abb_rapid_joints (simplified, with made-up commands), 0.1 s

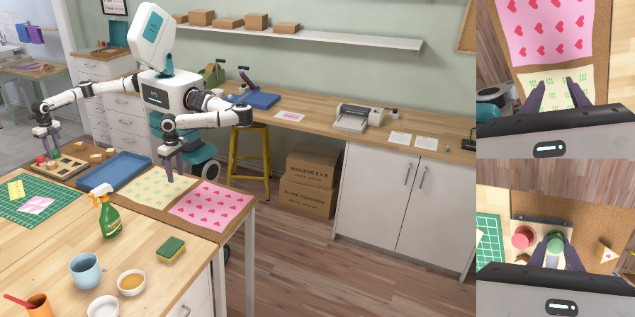R joints 78 52 -75 72 -99 92 -82, 543 -394 923, 0 0 -100, -98 -19 0, 39. L joints 123 79 -121 128 -84 88 148, 338 336 975, 0 0 -100, 98 18 0, 57. Torso joints 386. Base. Camera 1173 1419 1837, -66 -56 -50, -64 76 -2
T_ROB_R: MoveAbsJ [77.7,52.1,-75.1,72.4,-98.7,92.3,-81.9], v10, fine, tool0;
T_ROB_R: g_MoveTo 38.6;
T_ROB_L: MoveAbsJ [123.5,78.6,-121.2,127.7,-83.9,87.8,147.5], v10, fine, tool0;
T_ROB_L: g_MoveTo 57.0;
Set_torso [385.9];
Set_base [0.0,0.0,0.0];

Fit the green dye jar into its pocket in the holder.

T_ROB_R: MoveAbsJ [77.6,52.3,-75.1,72.7,-98.7,92.1,-81.8], v20, fine, tool0;
T_ROB_R: g_MoveTo 53.6;
